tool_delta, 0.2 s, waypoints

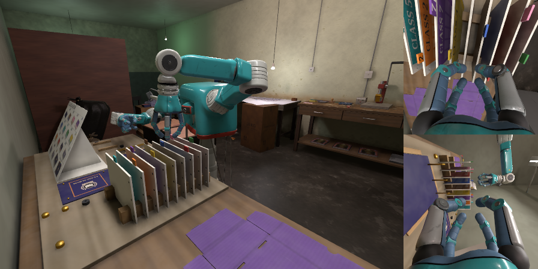R -356 244 943, 66 1 -75, -53 -70 -47, 28, tips 0 -21 123, 21 0 123, 0 21 123, -21 0 123. L -109 182 584, -8 99 6, -10 -7 99, 25, tips 0 19 123, 19 0 123, 0 -19 123, -19 0 123. Base. Camera 410, 0 30 95, 100 1 0

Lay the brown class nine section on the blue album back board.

R500501500t500500500i500500500m500500500r500500500 L518516512499498507501t500501500i500500500m500500500r500500500 B500500501
